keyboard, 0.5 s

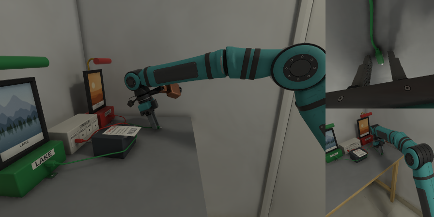R -40 289 710, 34 94 -6, 18 0 98, 32. Camera 308, -1 28 96, 100 2 0

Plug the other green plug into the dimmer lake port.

> d1 x4
